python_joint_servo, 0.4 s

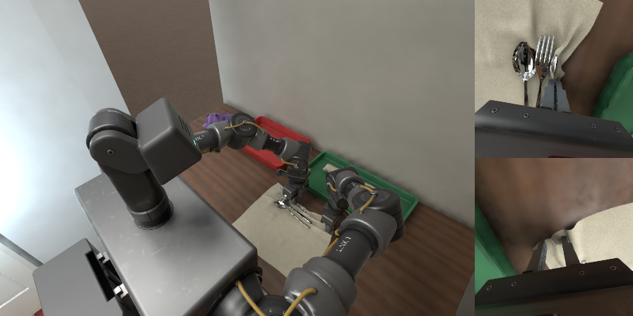R joints 80 3 -119 58 -60 7 59, 589 -109 833, 0 0 -100, -100 -1 0, 30. L joints 81 -2 -120 56 -60 9 59, 586 69 842, 0 0 -100, 100 -7 0, 3. Torso joints 824. Base. Camera 10 -310 1755, 44 58 -68, 73 -67 -9
right.servo_j([1.402, 0.054, -2.075, 1.011, -1.048, 0.118, 1.023])
right.gripper.move(0.030)
left.servo_j([1.418, -0.036, -2.101, 0.971, -1.047, 0.158, 1.024])
left.gripper.move(0.003)
torso.move(0.824)
base.move(0.000, 0.000, 0.000)

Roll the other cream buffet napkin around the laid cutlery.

right.servo_j([1.399, 0.050, -2.078, 1.002, -1.049, 0.124, 1.019])
left.servo_j([1.418, -0.037, -2.102, 0.969, -1.047, 0.159, 1.023])
left.gripper.move(0.018)
